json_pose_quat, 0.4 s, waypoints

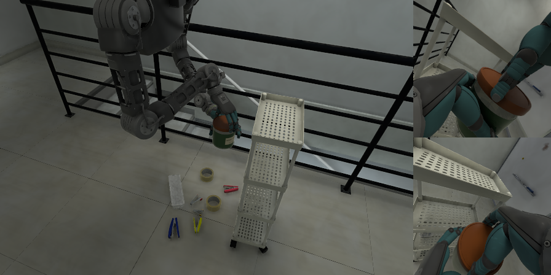R 316 4 790, 2 6 -100, 88 -48 -1, 96, tips 13 -12 122, 21 104 124, 4 105 125, -13 101 123. L 316 3 721, 30 -89 -35, -95 -31 -4, 96, tips 15 16 121, 21 -109 122, 4 -110 123, -13 -111 120. Base. Camera 530 -891 1491, -24 72 -66, 94 34 3
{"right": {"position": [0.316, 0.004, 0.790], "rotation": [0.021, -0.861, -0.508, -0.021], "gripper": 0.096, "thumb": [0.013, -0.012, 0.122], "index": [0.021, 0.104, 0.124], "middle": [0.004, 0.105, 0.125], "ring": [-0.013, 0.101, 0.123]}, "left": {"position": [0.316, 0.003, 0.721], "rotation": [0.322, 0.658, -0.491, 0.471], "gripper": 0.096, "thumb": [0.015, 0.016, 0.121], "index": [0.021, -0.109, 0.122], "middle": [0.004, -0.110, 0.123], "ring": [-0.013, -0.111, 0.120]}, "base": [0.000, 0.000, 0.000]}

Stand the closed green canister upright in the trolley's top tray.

{"right": {"position": [0.316, 0.003, 0.790], "rotation": [0.066, -0.807, -0.585, -0.038], "gripper": 0.087, "thumb": [0.012, 0.030, 0.124], "index": [0.018, 0.081, 0.128], "middle": [0.006, 0.089, 0.127], "ring": [-0.011, 0.092, 0.124]}, "left": {"position": [0.316, 0.002, 0.721], "rotation": [0.322, 0.660, -0.489, 0.470]}}
